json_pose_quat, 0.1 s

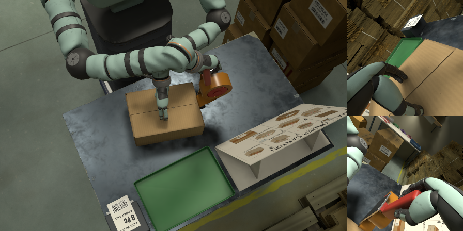R 494 70 1151, -9 6 -99, 25 97 4, 16, tips 12 26 104, 20 54 105, 4 55 105. L 457 -69 916, 0 0 -100, -96 27 0, 60, tips 14 -4 104, 18 -76 105, 4 -77 105. Base. Camera 912 -281 2092, -32 19 -93, 46 89 2
{"right": {"position": [0.494, 0.070, 1.151], "rotation": [0.049, -0.127, -0.990, -0.024], "gripper": 0.016, "thumb": [0.012, 0.026, 0.104], "index": [0.020, 0.054, 0.105], "middle": [0.004, 0.055, 0.105]}, "left": {"position": [0.457, -0.069, 0.916], "rotation": [0.000, -0.602, 0.798, -0.002], "gripper": 0.060, "thumb": [0.014, -0.004, 0.104], "index": [0.018, -0.076, 0.105], "middle": [0.004, -0.077, 0.105]}, "base": [0.000, 0.000, 0.000]}

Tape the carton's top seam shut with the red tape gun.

{"right": {"position": [0.492, 0.056, 1.154], "rotation": [0.047, -0.126, -0.990, -0.046], "gripper": 0.001, "thumb": [0.018, 0.058, 0.088], "index": [0.017, 0.031, 0.095], "middle": [0.004, 0.041, 0.099]}, "left": {"position": [0.456, -0.068, 0.908], "rotation": [-0.001, -0.604, 0.797, 0.003], "gripper": 0.062, "thumb": [0.012, -0.003, 0.104], "index": [0.018, -0.077, 0.105]}}
